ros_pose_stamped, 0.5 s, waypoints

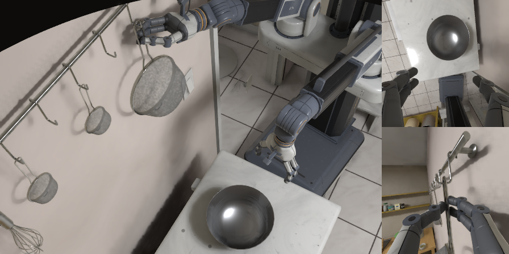R 813 -156 828, 94 -16 30, -14 -99 -7, 0, tips 0 -6 144, 12 10 146, -12 10 146. L 684 171 366, 9 -7 -99, -8 -100 6, 104, tips 0 62 146, 12 -60 147, -12 -60 147. Camera 1260 458 1603, -36 -40 -85, -65 76 -8
right_pose: {position: {x: 0.8126, y: -0.1558, z: 0.8278}, orientation: {x: 0.589, y: -0.071, z: 0.804, w: 0.037}}
right_gripper: {position: 0.0000}
right_thumb: {thumb_x: 0.0000, thumb_y: -0.0058, thumb_z: 0.1444}
right_index: {index_x: 0.0115, index_y: 0.0101, index_z: 0.1455}
right_middle: {middle_x: -0.0115, middle_y: 0.0101, middle_z: 0.1456}
left_pose: {position: {x: 0.6841, y: 0.1709, z: 0.3660}, orientation: {x: 0.998, y: -0.038, z: 0.045, w: 0.031}}
left_gripper: {position: 0.1043}
left_thumb: {thumb_x: 0.0000, thumb_y: 0.0615, thumb_z: 0.1459}
left_index: {index_x: 0.0115, index_y: -0.0598, index_z: 0.1469}
left_middle: {middle_x: -0.0115, middle_y: -0.0598, middle_z: 0.1469}

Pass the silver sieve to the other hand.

right_pose: {position: {x: 0.8081, y: -0.1325, z: 0.8368}, orientation: {x: 0.612, y: -0.197, z: 0.763, w: -0.072}}
right_thumb: {thumb_x: 0.0000, thumb_y: 0.0197, thumb_z: 0.1280}
right_index: {index_x: 0.0115, index_y: -0.0105, index_z: 0.1355}
right_middle: {middle_x: -0.0115, middle_y: -0.0104, middle_z: 0.1351}
left_pose: {position: {x: 0.6850, y: 0.1745, z: 0.3771}, orientation: {x: 0.971, y: -0.130, z: 0.161, w: 0.115}}
left_gripper: {position: 0.0725}
left_thumb: {thumb_x: 0.0000, thumb_y: 0.0488, thumb_z: 0.1460}
left_index: {index_x: 0.0115, index_y: -0.0386, index_z: 0.1469}
left_middle: {middle_x: -0.0115, middle_y: -0.0386, middle_z: 0.1469}
